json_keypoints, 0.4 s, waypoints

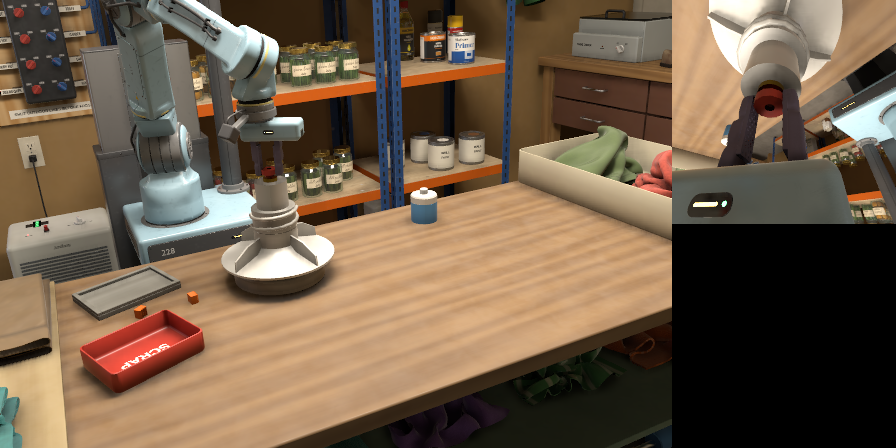R 543 92 211, 0 0 -100, -58 -82 0, 25. Base. Camera 1591 -224 521, -86 37 -37, 42 91 -6
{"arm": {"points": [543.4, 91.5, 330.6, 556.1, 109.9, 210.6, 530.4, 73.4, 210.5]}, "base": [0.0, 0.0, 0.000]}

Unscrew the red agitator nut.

{"arm": {"points": [543.3, 91.4, 330.5, 559.1, 113.9, 210.6, 527.3, 69.2, 210.5]}, "base": [0.0, 0.6, 0.000]}
